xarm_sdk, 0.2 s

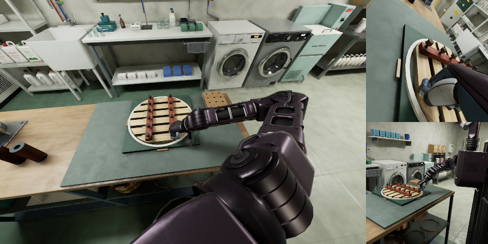R 368 -213 58, 2 0 -100, 90 44 1, 0, tips 29 54 85, 17 35 53, 5 34 54, -8 32 50, -19 32 46. Base. Head -38 52. Camera 108 -49 564, 49 -38 -78, -62 -78 0
arm.set_servo_cartesian([368.4, -212.9, 58.0, 179.2, 0.4, 116.0])
arm.set_gripper_position(0)
arm.move_thumb(28.8, 54.5, 85.3)
arm.move_index(17.3, 35.5, 53.1)
arm.move_middle(4.7, 33.6, 53.5)
arm.move_ring(-8.0, 31.8, 49.7)
arm.move_little(-18.6, 31.7, 46.2)
base.move(0.0, 0.0, 0.0)
head.move(-38.3, 51.5)

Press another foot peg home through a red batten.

arm.set_servo_cartesian([369.7, -213.0, 76.3, 180.0, 0.1, 116.0])
arm.move_thumb(29.0, 54.8, 85.3)
arm.move_index(17.4, 35.4, 53.1)
arm.move_middle(4.3, 34.0, 54.9)
arm.move_ring(-8.1, 31.8, 49.6)
arm.move_little(-18.5, 31.8, 46.1)
base.move(0.0, 0.2, 0.0)
